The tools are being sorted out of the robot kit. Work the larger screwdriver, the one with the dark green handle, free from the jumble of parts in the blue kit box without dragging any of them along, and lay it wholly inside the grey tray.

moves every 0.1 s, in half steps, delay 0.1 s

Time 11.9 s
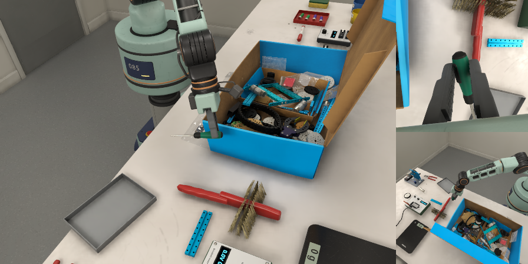C541 R499654413515593466490467406018e474572524

R386522459490474500500
R386522459490472500500
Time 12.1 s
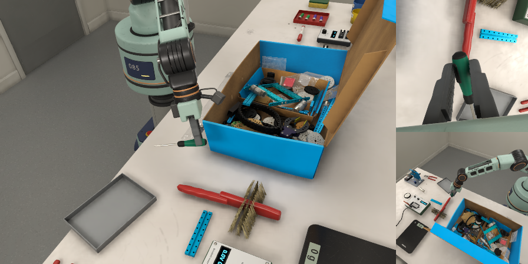C541 R491655410517592465496465406018e467572521

R386528459490470500500
R388534459490472500500
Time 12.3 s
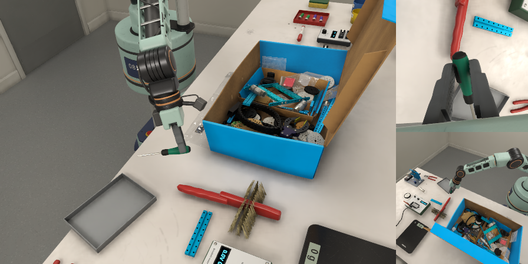C541 R478658406521591463506461408018e459574518

R390544459492474500500
R396552461494480501500
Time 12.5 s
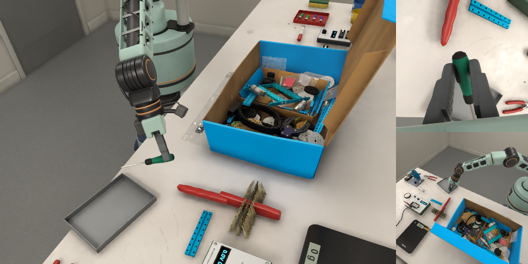C541 R471660403524590463512459409018e451577515

R399562463496486501500
R407568467496488501500
